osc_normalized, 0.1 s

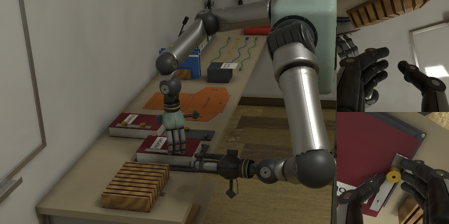R 494 -25 77, 0 0 -100, -47 88 1, 26, tips 0 -23 145, 23 21 146, 0 21 146, -23 21 147. L 357 200 138, 98 -18 -7, 19 91 37, 15, tips 0 18 144, 23 -15 146, 0 -15 146, -23 -15 146. Base. Camera -31 1720 956, 27 -89 -38, -96 -27 -6

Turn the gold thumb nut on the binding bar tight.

[0.000, 0.000, 0.000, -0.001, 0.001, -0.098, 0.61, 0.000, 0.000, 0.000, 0.000, 0.000, 0.000, 0.000, 0.000, 0.000, 0.000, 0.000, 0.000, 0.000, 0.000, 0.000, 0.000, 0.000, 0.000, 0.76, 0.000, 0.000, 0.000, 0.000, 0.000, 0.000, 0.000, 0.000, 0.000, 0.000, 0.000, 0.000, 0.000, 0.000, 0.000]
